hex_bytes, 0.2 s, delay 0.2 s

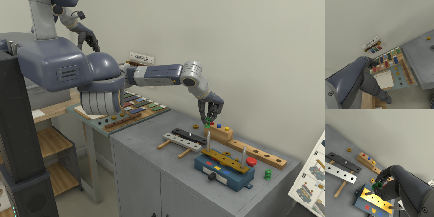R 162 456 934, 0 100 0, 74 0 68, 13, tips 15 33 124, 24 62 125, 6 61 125, -10 43 56, -22 41 51. L -351 252 1256, 0 100 -1, -54 0 -84, 96, tips 15 12 123, 21 -106 124, 4 -106 125, -13 -107 122, -28 -104 102. Base. Camera 1555, -1 40 92, 100 2 0

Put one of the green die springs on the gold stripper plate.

7F0800803800800800FFF800800800800800800800800800800800800800800800800800800800800800000800800800800800800800800800800800800800800800800800800
